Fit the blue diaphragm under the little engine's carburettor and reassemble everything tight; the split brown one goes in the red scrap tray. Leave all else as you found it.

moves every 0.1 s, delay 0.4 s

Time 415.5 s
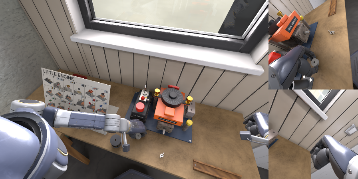C549 R621625306519591536540459582000t521544580i517548625m506544574r490540566l478538560e611587187 L503671310500600500406500467025t515472623i524431625m506432624r490459563l479461556e404596303

Lt501491498i500506499m500504499r500499497l500499498
Ll500499498
hold
Lt501490498i499506499m499505499r499499498l500499499
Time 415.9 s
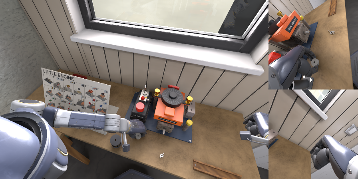C549 R621625306519591536540459582000t521544580i517548625m506544574r490540566l478538560e611587187 L503671310500600500406500467024t515472623i523432625m507433624r490459559l479460554e404596303

L500500500
hold
hold
L499500500
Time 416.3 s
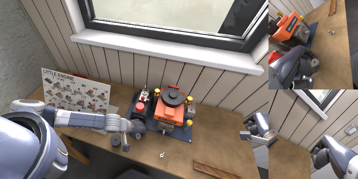C549 R621625306519591536540459582000t521544580i517548625m506544574r490540566l478538560e611587187 L503671310500600500406500467024t515472623i524433625m507434625r490458557l478459551e404596303

hold
L499496500
L499489499
L500479500
L500468501
L501460507
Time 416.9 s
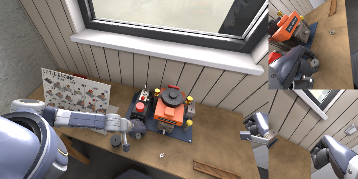C549 R621626306519591536540459582000t521544580i517548625m506544574r490540566l478538560e611587187 L503671310500600500406500467024t515472624i524433625m506434625r490458556l478459551e404596304

L502456515e502463522
L504455520e504458523
L505454522e505457519
L504453522t502489498i499507499r500499500e505454515
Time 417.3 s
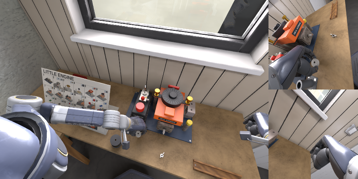C549 R621625306519591536540459582000t521544580i517548625m506544574r490540566l478538560e611587187 L504660311500600500406500467024t515472624i524433625m506434625r490458556l478459551e403588308

L504453522
L504454522
L504454522
L505457525
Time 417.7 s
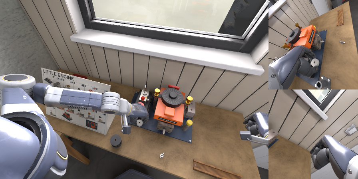C549 R621625306519591536540459582000t521544580i517548625m506544574r490540566l478538560e611587187 L505640320500600500406500467024t515472624i524433625m506434625r490458556l478459551e404568316

L506462531e509482505
L507474538e512492508
L508491545e514504511
L508505547e517514513
